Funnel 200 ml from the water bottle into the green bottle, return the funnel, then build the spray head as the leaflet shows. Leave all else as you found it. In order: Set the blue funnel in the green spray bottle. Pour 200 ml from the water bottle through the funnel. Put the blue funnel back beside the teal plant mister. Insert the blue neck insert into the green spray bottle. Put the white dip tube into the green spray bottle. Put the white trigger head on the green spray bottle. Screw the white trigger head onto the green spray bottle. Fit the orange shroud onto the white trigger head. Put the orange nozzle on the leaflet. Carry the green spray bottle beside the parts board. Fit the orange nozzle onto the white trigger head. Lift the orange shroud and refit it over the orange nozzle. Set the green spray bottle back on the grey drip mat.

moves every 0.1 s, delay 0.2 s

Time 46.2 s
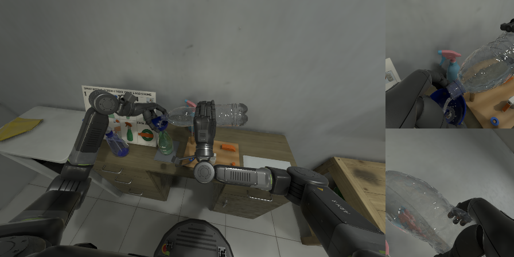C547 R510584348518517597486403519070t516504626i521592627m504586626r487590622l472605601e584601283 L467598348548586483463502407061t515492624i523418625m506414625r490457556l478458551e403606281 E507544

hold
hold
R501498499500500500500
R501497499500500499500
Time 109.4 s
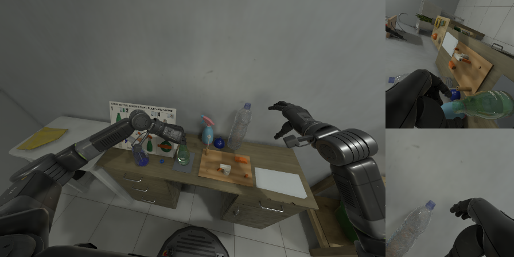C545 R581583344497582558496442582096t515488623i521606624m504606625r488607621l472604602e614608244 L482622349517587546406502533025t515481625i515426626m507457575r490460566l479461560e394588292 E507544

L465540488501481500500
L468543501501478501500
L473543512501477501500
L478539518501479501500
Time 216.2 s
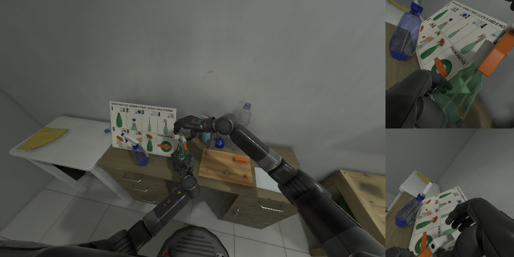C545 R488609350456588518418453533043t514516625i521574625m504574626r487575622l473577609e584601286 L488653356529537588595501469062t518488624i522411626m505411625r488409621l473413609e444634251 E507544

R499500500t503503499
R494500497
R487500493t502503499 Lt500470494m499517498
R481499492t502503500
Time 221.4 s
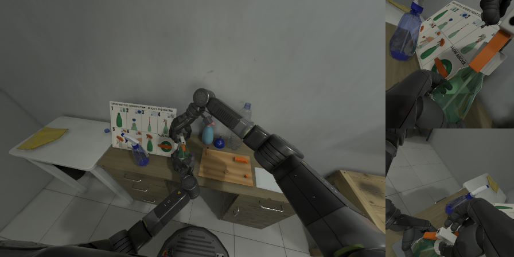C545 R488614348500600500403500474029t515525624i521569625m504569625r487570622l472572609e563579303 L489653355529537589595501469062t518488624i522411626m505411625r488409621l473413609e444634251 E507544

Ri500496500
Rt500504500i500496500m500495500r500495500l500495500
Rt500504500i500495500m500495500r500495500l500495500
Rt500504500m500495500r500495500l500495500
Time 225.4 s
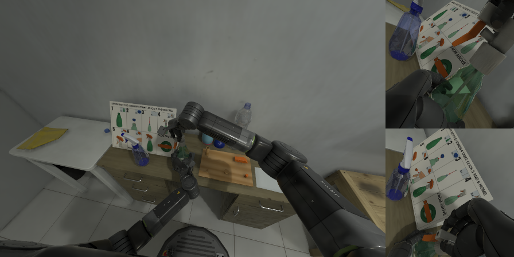C545 R482614351500600501447499585010t513529624i524552625m503555625r487557623l472552609e566584301 L488653356529537588595501468061t518487624i522411626m505411625r488409621l472414609e443634251 E507544

R499500503500514500500
R500500503500511500500t509538483i498486493
R500500502500508500500t511538483i502488495m502489494
R501500502500506500500
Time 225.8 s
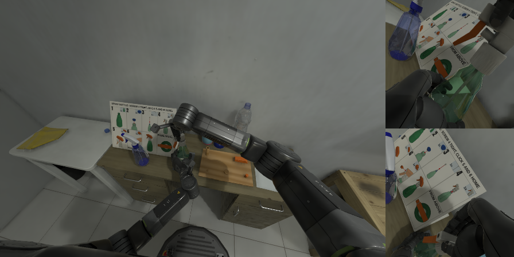C545 R481614352500600501462500592010t510528624i519552624m503556625r487559623l472552609e562584302 L489653356529537588595501468061t517487624i522411626m505411625r488409622l473413609e443634251 E507544

R500501502500506500500 Lt502470494
R500501502500506500500
R500501502500506500500
R501501501500506501500t512538483m500489495
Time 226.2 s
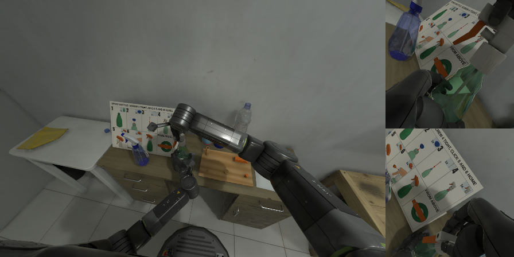C545 R481614353500600500468500595010t511528624i520552624m505556625r487559623l472552609e561584302 L488653356530537588595501468061t517487624i522411626m505412625r488409622l473413609e443634251 E507544

R501501501500506501500
R501501502500506500500
R501501502500506500500e498497501
R501501502500506500500t513539483r502488495
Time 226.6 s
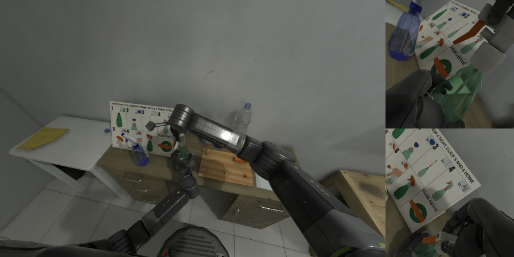C545 R481613353500600500474500597010t511528624i520552624m504556626r487559623l472552609e559585302 L488653356530537588595501468061t517487624i522411626m505412625r488410622l473413609e443634251 E507544

R501501502500506500500e498494502
R501501502500506500500 L501505498
R501500500500499500500t514539482i499490495m501488494r500488494e500502499
hold
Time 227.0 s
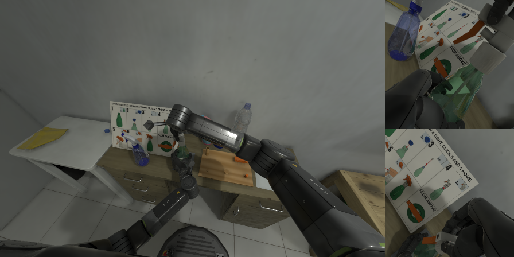C544 R481614353500600500480500598010t511528624i520552624m504556626r488560623l472552609e559583303 L488653356530537588595501467061t517487624i522411626m505412625r488410622l473413609e443634252 E507544

hold
Rt515539482r501490495
Lt503470494i498510500l500503501
Rt511527491i501493497m500492496r501493497 Lt502480497i499506500m499510499r500503500l500502500
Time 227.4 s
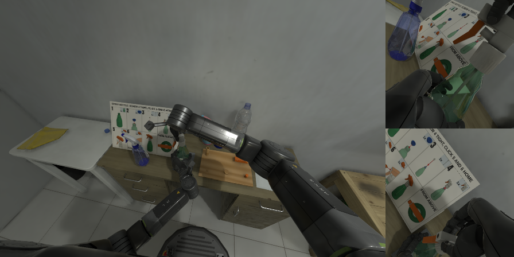C544 R481614353500600500476500597010t511529624i519552624m504556626r487560622l472552609e559584302 L488653356530537588595502467060t518487624i522411626m505412625r488410622l473413609e443634251 E507544

R501499501t502506499i500498499m500498499r500498500 Lt500495500i500501500m500503500r500501500l500501500
Rt500499500i500501500m500501500r500501500l500501500 Lt500501500i500499500m500499500r500499500l500499500
Rt500499500i499502500m500501500r500501500l500502500 Lt499501500i500498500m500499500r500498500
Rt501500499i499503500m500502500r500502500l500503500 Lt499501500m500498500r500498500l500498500
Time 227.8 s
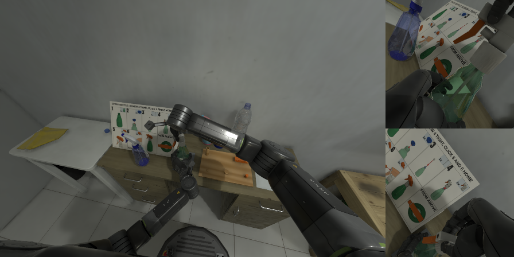C545 R481614353500600500477500597013t511526625i520553624m504556626r487561622l472552609e559584302 L488654356529537588595501468063t519489624i523410626m505411625r488409622l473413609e443634251 E507544

Rt501499499i499503500m500503500r500503500l500503500 Lt499502500i499498501m500498500r500497500l501500500
Rt502497500i500509501m500508500r500506500l500507500 Lt499509500i499493501m500493500r500494500l500495498
Rt504493500i501514501m500513500r500510499l500516500 Lt498516500i499488498m499489500r500489500l499490496
Rt505488500i502518501m500516500r500511499l500522500 Lt498519500i499488497m499486500l499488495
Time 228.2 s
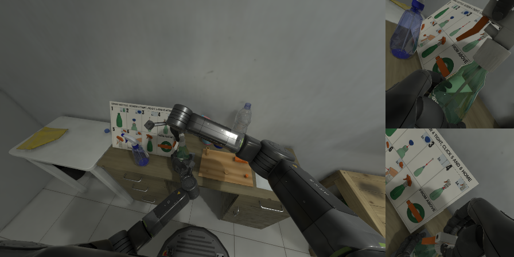C545 R481614353500600500477500597021t511523624i519558624m504561626r487564622l472557609e559584302 L488655355529537588595500469072t518492624i522404626m505407625r488405622l474411609e444634251 E507544

Rt504490500r500509500 Lt498514499i499491497m499491500r499493500l499490496
Rt501497500i501507500 Li499498499r499496500l499494497
Rt499503500 Li500502501
Rl501501500
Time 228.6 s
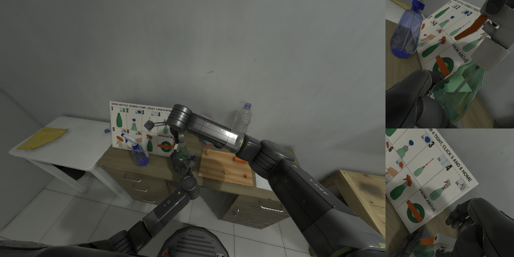C545 R481614353500600500477500597048t516513624i521575625m504576626r487576622l472578609e559584302 L488655355529537588595500469096t515512623i521393624m504394626r487394622l472397603e444634251 E507544

hold
Rt500502500
Rt500501500
R504496500
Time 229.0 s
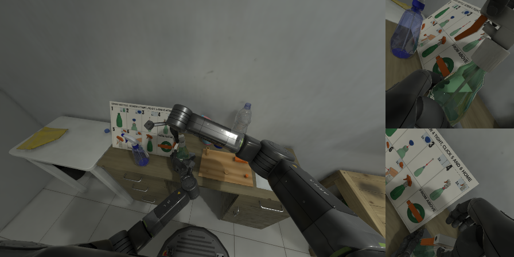C545 R481614353500600500477500597044t515517624i521576625m504577626r487577622l473579609e559584302 L488655355529537588595500469096t515512623i521394624m504394626r487393622l472396602e444634251 E507544

R515487501498502502500
R530481504495505504500
R548489508493508505500
R562501510491509506500 L500497496
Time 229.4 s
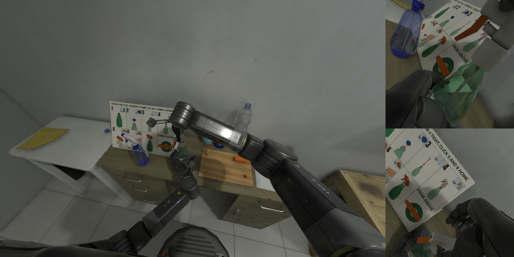C545 R486610354497600497480502598044t515517624i521576625m504577626r487577622l473579609e564583302 L489655355529537588595500469096t515512623i521394624m504394626r487393622l472396602e444634251 E507544

R567510509491510507500e548509486 L496491486
R567513507492510506500 L493486476
R565518504494510504500 L491483472
R562524501496509501500 L491484474
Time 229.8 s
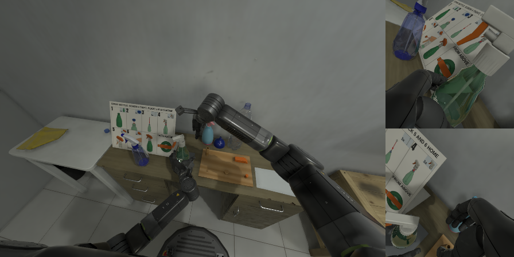C545 R511612357488598487493513599044t515517624i521576625m504577626r487577622l473579609e581586296 L487652350529538588595500469096t515512623i521394624m504394626r487393622l472396602e441634246 E507544

R559530498500508498500 L492486478
R556534496502508496500 L495489484
R554539493504508495500 L497494491
R551541492505507494500e531511468
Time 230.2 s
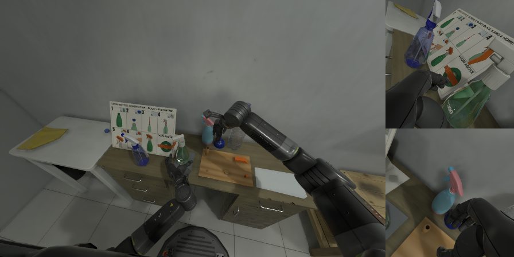C545 R536624357487598486505514599044t515517624i521576625m504577626r487577622l473579609e597592286 L484646341529538588595500469096t515512623i521394624m504394626r487393622l472396602e437634239 E507544

R549541492506506494500
R546539493506506494500
R541535492505506494500
R535529493504505495500
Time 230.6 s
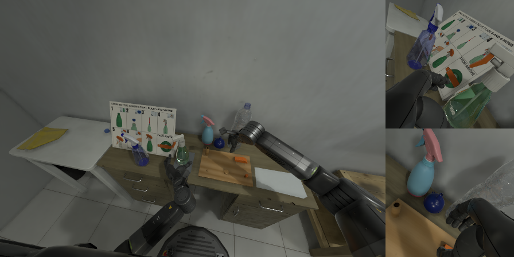C545 R554639355493600494514507599044t515517624i521576625m504577626r487577622l473579609e606595276 L483646341529537588595500469096t515512623i521394624m504394626r487393622l472396602e436634239 E507544

R528523495503504496500
R520516497502503497500
R510508499
hold
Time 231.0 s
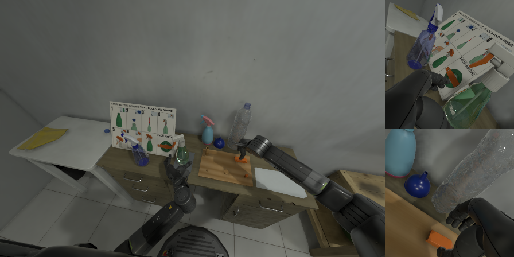C545 R569651353499600500521501598044t515517624i521576625m504577626r487577622l473579609e612598266 L483646341529537588595500469096t515512623i521394624m504394626r487393622l472396602e436634239 E507544

hold
hold
hold
R498499500
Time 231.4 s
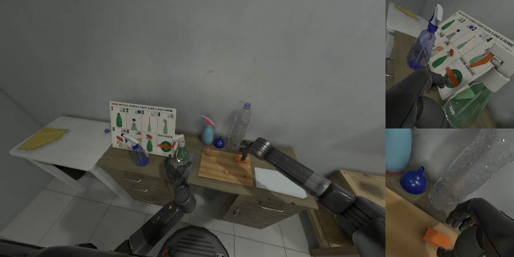C545 R570652353500600500522500598044t515517624i521576625m504577626r487577622l473579609e612598265 L483646341529537588595500469096t515512623i521394624m504394626r487393622l472396602e436634239 E507544

L499500501
R498499500
hold
hold
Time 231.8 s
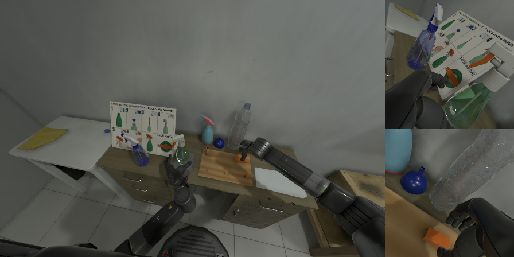C545 R569652353500600500522500598044t515517624i521576625m504577626r487577622l473579609e612598265 L483646341529537588595500469096t515512623i521394624m504394626r487393622l472396602e436634239 E507544

hold
R499507501500498500500t500504500i500497500m500496500r500497500l500497500
R499516502500496500500t501508499i500496499m500497499
R499521502500496500500t500502500i500499500m500498500l500499500
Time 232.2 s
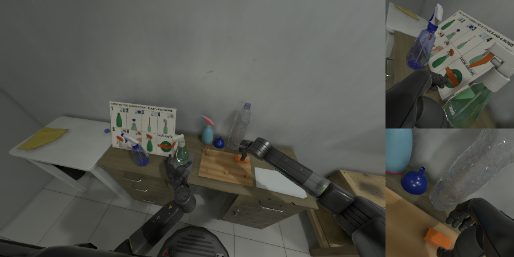C545 R569653353500600500521500598043t515518624i521575625m504576626r487576622l473578609e612599265 L483646341529537588595500469096t515512623i521394624m504394626r487393622l472396602e436634239 E507544

R499519501t500506499i500497500m500497499l500499500e498503500
R499516501501499500500t501516497i500491499m500494499
R499512500t500503500i500498500m500499500
R499507500t499493502i500503501m500502501
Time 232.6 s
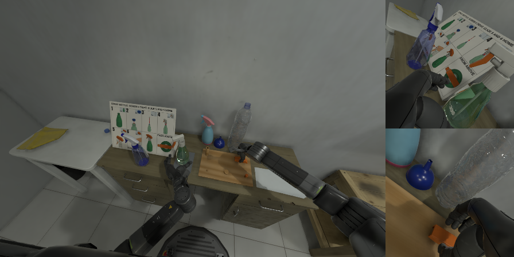C545 R569660353500600500517500599028t516527623i521569625m504571625r487574622l473576609e611600265 L483646341529537588595500469096t515512623i521394624m504394626r487393622l472396602e436634239 E507544

Rt499490502
Rt500494501
hold
hold
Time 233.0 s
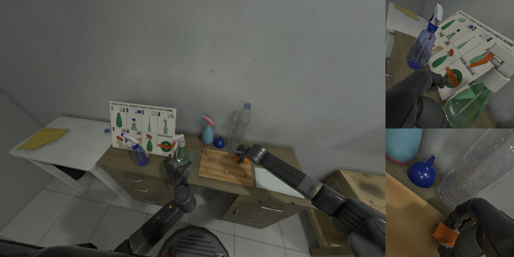C545 R569663353500600501517500599037t515520625i521572626m504573626r487574622l473576609e610601265 L483646341529537588595500469096t515512623i521394624m504394626r487393622l472396602e436634239 E507544

Rt500507500i500494500m500494500r500494500l500496500
hold
Rt500507500i500493500m500494500r500494499l500496500
Rt500506500i500493500m500494500r500494499l500496500
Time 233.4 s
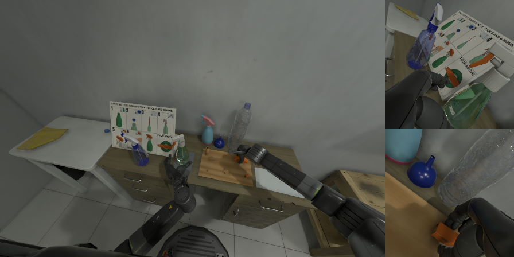C545 R569662353500600501517500599028t515525625i521568626m504568626r487569622l473573609e610601265 L483646341529537588595500469096t515512623i521394624m504394626r487393622l472396602e436634239 E507544

Rt500505500i500493500m500494500r500494500l500495500
Rt500500499i500497499m500494499l500495500
Rt500504499i500496499m500499499r500494500l500493500
Rt501510497i500495498r500494500l500491500
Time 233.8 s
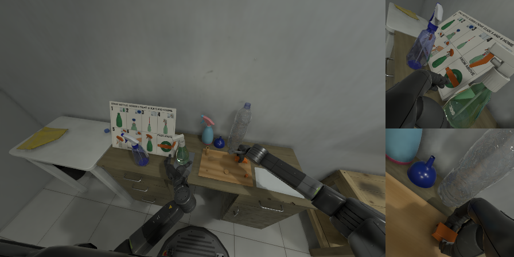C545 R569662353500600501517500599020t515527625i521563626m504562626r487563622l472567609e610601265 L483646341529537588595500469096t515512623i521394624m504394626r487393622l472396602e436634239 E507544

Rt501515496i500494498m500499499
Rt501516496i500493498m500497499r501497499
Rt500514496i500492498r501496499
hold
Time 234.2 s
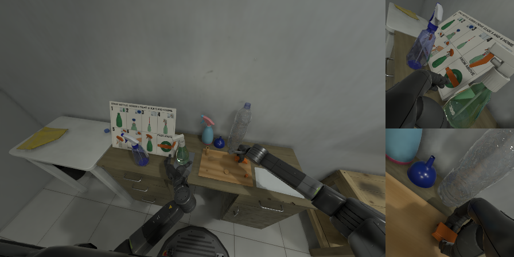C545 R569662353500600501517500599019t516529625i521562626m504562625r487560623l472559609e610601265 L483646341529537588595500469096t515512623i521394624m504394626r487393622l472396602e436634239 E507544

hold
R498481500500499500500
R493463500
R478453499501497500500
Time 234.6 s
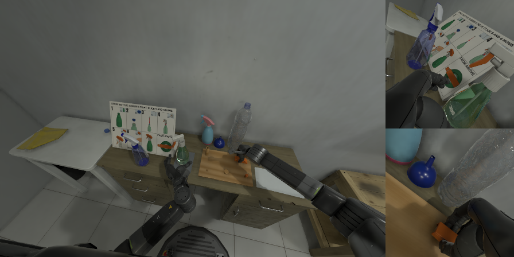C545 R569660353500600500516500599018t516529624i521562626m504562625r487560623l472558609e611600265 L483646341529537588595500469096t515512623i521394624m504394626r487393622l472396602e436634239 E507544

R462454497502495500500
R452456497503494500500
R449457498503494500500e485495523
R449458498502493500500t499513497r501495498e482493526
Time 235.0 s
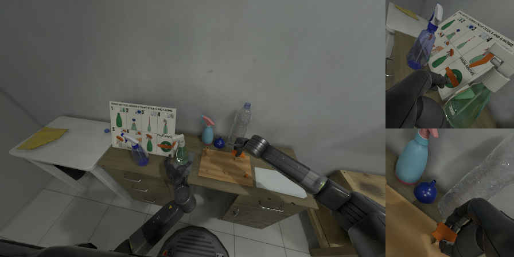C545 R556642353499600503511497599018t516529624i521562626m504562625r487560623l472558609e609598270 L483646341529537588595500469096t515512623i521394624m504394626r487393622l472396602e436634239 E507544

R449459497502493500500e478493527
R449458497503493501500e475493527
R449458497503493501500e472492528
R450459497503493501500e470490528
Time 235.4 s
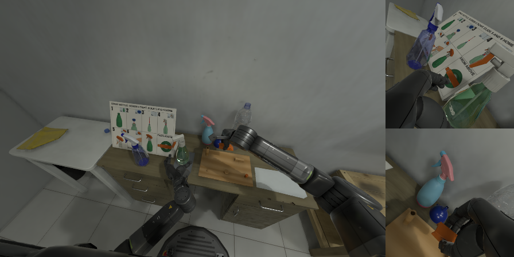C545 R536625352498600507501493600019t516528625i521562626m504562625r488559622l472558609e601595280 L483646341529537588595500469096t515512623i521394624m504394626r487393622l472396602e436634239 E507544

R448460497503492500500e467488529
R447463497504490500500e466487526
R445467497505487501500e467488522
R443473497508483502500e470490517
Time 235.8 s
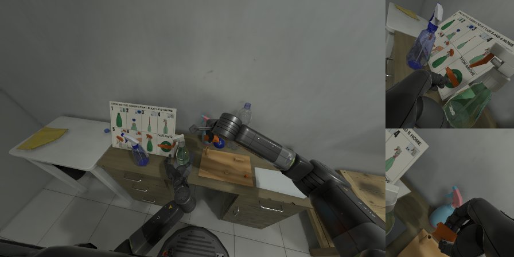C545 R515609351497599512490488599019t516528625i521562626m504562625r488559622l472558609e588590292 L483646341529537588595500469096t515512623i521394624m504394626r487393622l472396602e437634239 E507544

R444479498509480502500
R451485499509481502500
R460492499507484501500
R474503499505489501500
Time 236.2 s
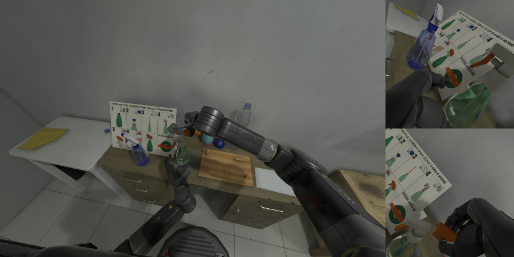C545 R493601350491597521466477591019t516528625i521562626m504562625r488559622l472558609e577587298 L484646341529537588595500469096t515512623i521394624m504394626r487393622l472396602e437634239 E507544

R486511499503493501500 L500499500
R495511499
hold
hold
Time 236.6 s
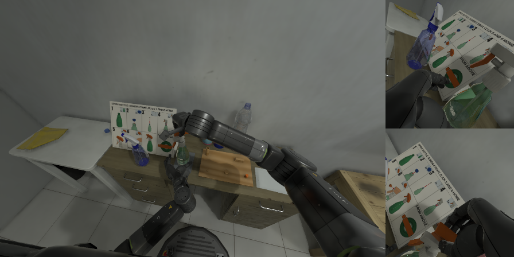C545 R485603350488596524456473586019t516528625i521562626m504562625r488559622l472558609e574589297 L483646341529537588595500469096t515512623i521394624m504394626r487393622l472396602e437634239 E507544

hold
hold
hold
R501499500
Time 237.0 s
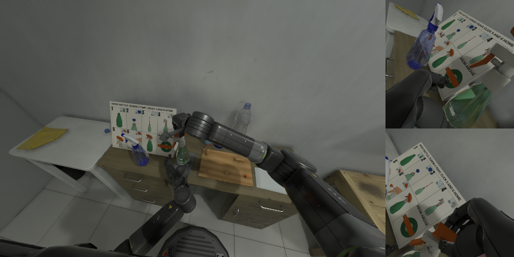C545 R485604350487596524456473586019t516528625i521562626m504562625r488559622l472558609e574589297 L483646341529537588595500469096t515512623i521394624m504394626r487393622l472396602e437634239 E507544

R502499499
hold
hold
R501499500
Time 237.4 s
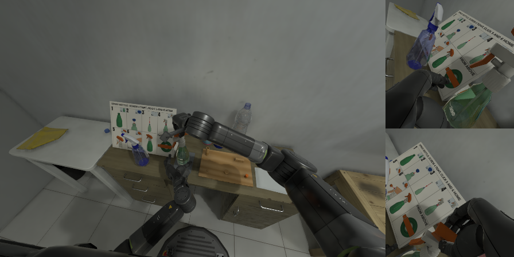C545 R485603350487596524456472586019t516528625i521562626m504562625r488559622l472558609e575589297 L483646341529537588595500469096t515512623i521394624m504394626r487393622l472396602e437634239 E507544

hold
R500500500502500500500
R500502498508499500500
R499505495512497500500
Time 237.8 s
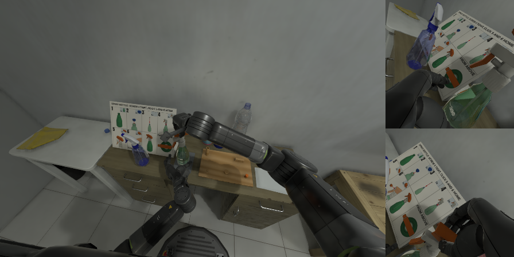C545 R485603350487596525456472585019t516528625i521562626m504562625r488559622l472558609e575590297 L483646341529537588595500469096t515512623i521394624m504394626r487393622l472396602e437634239 E507544

R499507495510497500500
R499508498t498513496i500493498
R499505501
R499502504499500499500
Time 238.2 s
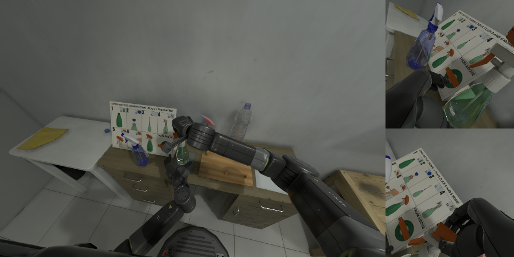C545 R485606350487592537454462580019t516528625i521562626m504562625r488559622l472558609e577593295 L483646341529537588595500469096t515512623i521394624m504394626r487393622l472396602e437634239 E507544

R498500505494500497500e494488509
R497499506488500494500
R497499506485500493500
R497500505485500493500
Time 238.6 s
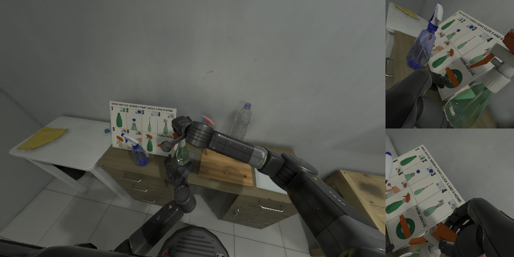C545 R484607351491595529452470583019t516528625i521562626m504562625r488559622l472558609e574589297 L483646341529537588595500469096t515512623i521394624m504394626r487393622l472396602e437634239 E507544

R498501502489500494500
R500502500493500496500
hold
hold
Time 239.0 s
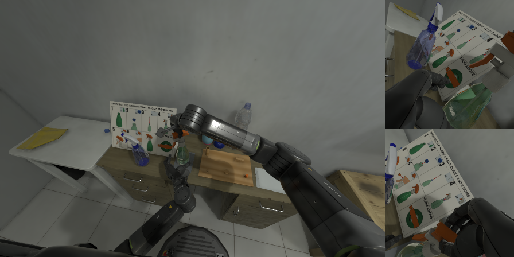C545 R484607352499599513451488586018t516528624i521562626m504562625r488559622l472558609e569584301 L483646341529537588595500469096t515512623i521394624m504394626r487393622l472396602e437634239 E507544

hold
R500502499
R500504499
R500506499
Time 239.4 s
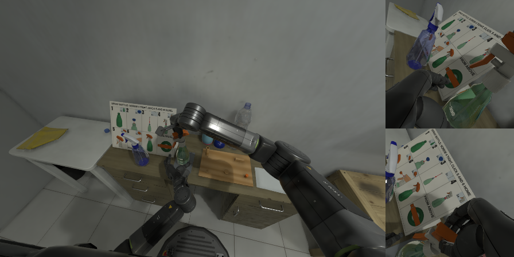C545 R484607352499599512451489586018t516529624i521562626m504562625r488559622l472558609e569584301 L483646341529537588595500469096t515512623i521394624m504394626r487393622l472396602e437634239 E507544

R501507499
R501499500
hold
hold
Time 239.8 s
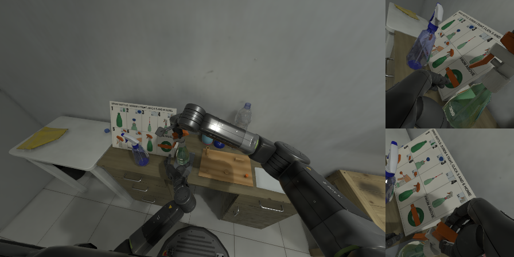C545 R484608352499599512450489586018t515529624i521563626m504562625r488560622l472558609e569584301 L483646341529537588595500469096t515512623i521394624m504394626r487393622l472396602e437634239 E507544

hold
hold
hold
R502498498501499503500
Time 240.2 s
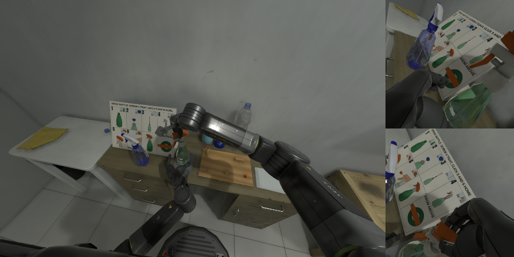C545 R484607352499599512451489586018t515529624i521563626m504562625r488560622l472558609e569584301 L483646341529537588595500469096t515512623i521394624m504394626r487393622l472396602e437634239 E507544

R504497497502498506500
R505498495505498506500
R504499494507499505500
R502502494507500504500
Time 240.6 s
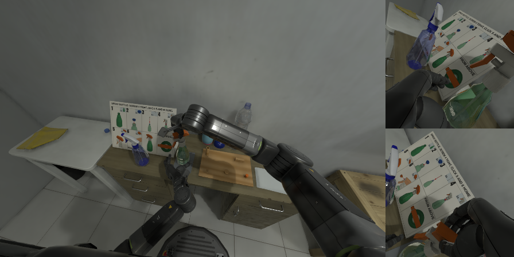C545 R485607351493599516450483585018t515529624i521563626m504562625r488560622l472558609e573586299 L483646341529537588595500469096t515512623i521394624m504394626r487393622l472396602e437634239 E507544

R501503497505500503500
R499502500503500501500
R499501504500500500500
R498500506494500497500
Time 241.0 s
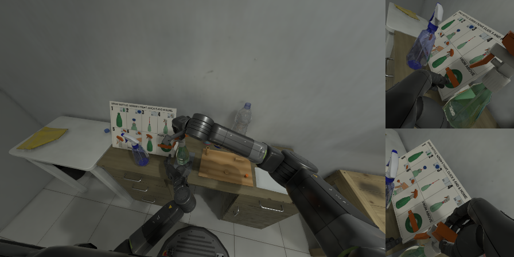C545 R485608350489597523450475583018t515529624i521563626m504562625r488559622l472558609e575590297 L483646341529537588595500469096t515512623i521394624m504394626r487393622l472396602e437634239 E507544

R498501507488500494500
R497501506485500493500
R498502504485500493500
R499504502488500494500
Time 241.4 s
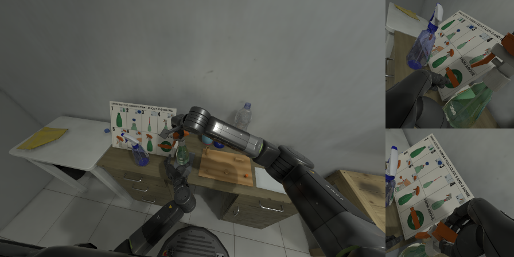C545 R484608352495599510449489585018t516528624i521562626m504561625r488559622l472558609e570585300 L483646341529537588595500469096t515512623i521394624m504394626r487393622l472396602e437634239 E507544

R500505501493500496500
hold
R501504500498500500500
hold
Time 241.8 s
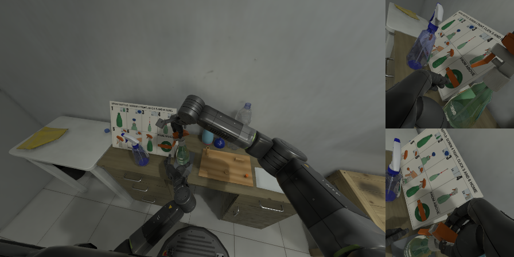C545 R484608352501600499449501586019t515528624i522562626m504561625r488558622l472558609e566582302 L483646341529537588595500469096t515512623i521394624m504394626r487393622l472396602e437634239 E507544

hold
hold
R501506499
R501508499
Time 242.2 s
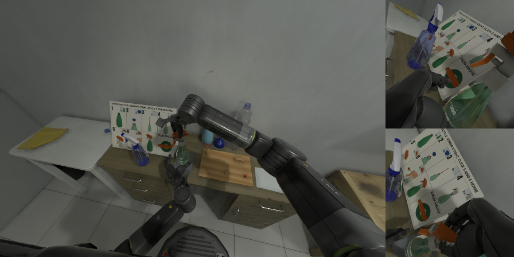C545 R484608352501600498449502586019t515528624i522562626m504561625r488558622l472558609e566582302 L483646341529537588595500469096t515512623i521394624m504394626r487393622l472396602e437634239 E507544

R501510499
R501511500
Rt500514497i499493498
R500500500500500500500
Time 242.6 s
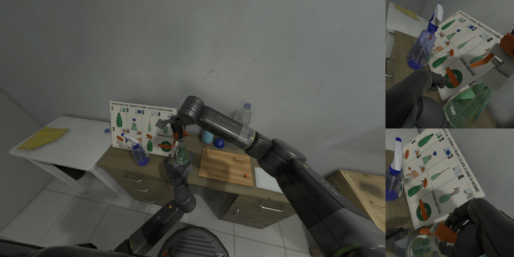C545 R483610352501600498449502586019t514527624i522562626m504561625r488558622l472558609e566583302 L483646341529537588595500469096t515512623i521394624m504394626r487393622l472396602e437634239 E507544

R501500500
hold
hold
hold
